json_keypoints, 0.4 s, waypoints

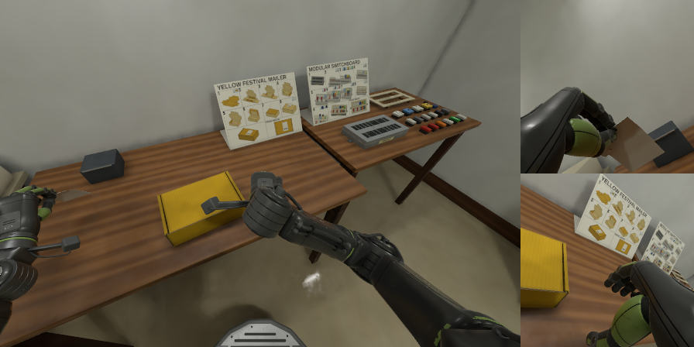R 425 4 162, 26 1 -97, 97 -2 26, 70, tips 15 4 124, 21 89 125, 4 89 126, -13 90 122, -27 88 109. L 418 565 179, 78 37 -50, -45 -21 -87, 0, tips 16 -45 123, 21 -54 125, 5 -53 125, -12 -46 119, -27 -50 109. Base. Head 0 45. Camera 97 1 586, 71 0 -70, 0 -100 0
{"right": {"points": [394.1, 2.7, 277.8, 381.7, 4.6, 150.3, 468.7, 2.8, 173.6], "thumb": [15.3, 4.3, 124.3], "index": [21.1, 89.3, 125.3], "middle": [3.8, 89.4, 125.5], "ring": [-12.6, 89.7, 121.7], "little": [-26.8, 88.0, 109.5]}, "left": {"points": [323.7, 520.8, 239.0, 413.3, 563.0, 170.5, 422.4, 567.2, 187.9], "thumb": [16.1, -44.8, 123.0], "index": [21.5, -53.6, 125.2], "middle": [5.0, -53.3, 125.4], "ring": [-11.8, -45.8, 118.9], "little": [-27.3, -49.9, 109.3]}, "base": [0.0, 0.0, 0.000], "head": [-0.001, 0.785]}

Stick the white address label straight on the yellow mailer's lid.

{"right": {"points": [395.6, 2.8, 277.3, 382.9, 4.5, 149.8, 470.0, 2.8, 172.9], "thumb": [15.4, 4.9, 124.3], "index": [21.1, 89.4, 125.2], "middle": [3.9, 88.6, 125.2], "ring": [-12.6, 89.9, 121.7], "little": [-27.6, 90.8, 108.5]}, "left": {"points": [325.2, 521.0, 238.4, 414.5, 563.1, 169.6, 423.7, 567.3, 186.9], "thumb": [20.5, -78.9, 102.9], "index": [18.8, -29.6, 112.2], "middle": [5.0, -38.4, 117.1], "ring": [-11.1, -45.1, 118.6], "little": [-27.3, -50.6, 109.2]}, "base": [1.5, 0.4, 0.000]}
